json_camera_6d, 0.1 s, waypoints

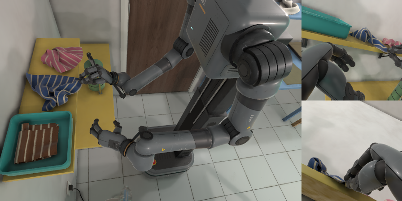R -291 -86 788, -90 31 -32, 11 -55 -83, 0, tips 14 39 124, 23 47 124, 6 48 125, -14 43 56. L -181 93 750, -32 -44 84, 93 2 36, 57, tips 17 -10 124, 27 -84 125, 6 -84 125, -13 -41 66. Base. Camera 1026, 14 -56 -82
{"right": {"position": [-0.291, -0.086, 0.788], "rotation": [0.431, 0.777, -0.459, 0.109, -0.549, -0.828], "gripper": 0.000, "thumb": [0.014, 0.039, 0.124], "index": [0.023, 0.047, 0.124], "middle": [0.006, 0.048, 0.125], "ring": [-0.014, 0.043, 0.056]}, "left": {"position": [-0.181, 0.093, 0.750], "rotation": [0.179, -0.900, -0.398, 0.931, 0.024, 0.363], "gripper": 0.057, "thumb": [0.017, -0.010, 0.124], "index": [0.027, -0.084, 0.125], "middle": [0.006, -0.084, 0.125], "ring": [-0.013, -0.041, 0.066]}, "base": [0.000, 0.000, 0.000]}

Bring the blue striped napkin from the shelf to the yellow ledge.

{"right": {"position": [-0.277, -0.094, 0.774], "rotation": [0.504, 0.719, -0.479, -0.027, -0.541, -0.841], "gripper": 0.000, "thumb": [0.021, 0.071, 0.109], "index": [0.023, 0.032, 0.117], "middle": [0.006, 0.033, 0.116], "ring": [-0.013, 0.043, 0.056]}, "left": {"position": [-0.181, 0.093, 0.750], "rotation": [0.176, -0.902, -0.394, 0.931, 0.023, 0.363], "gripper": 0.058, "thumb": [0.017, -0.009, 0.124], "index": [0.027, -0.084, 0.124], "middle": [0.006, -0.084, 0.125], "ring": [-0.013, -0.041, 0.066]}, "base": [0.000, 0.000, 0.000]}
